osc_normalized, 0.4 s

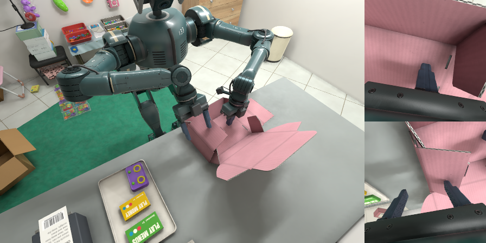R 509 -119 123, 50 4 -86, 0 100 4, 80. L 492 70 15, 1 -7 -100, -1 100 -7, 0. Base. Camera 793 -362 661, -52 32 -79, 54 84 -2

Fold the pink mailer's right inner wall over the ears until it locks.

[0.004, -0.187, 0.083, 0.156, 0.000, 0.000, -0.45, 0.000, 0.000, 0.000, 0.000, 0.000, 0.000, 1.00, 0.000, 0.000, 0.000]
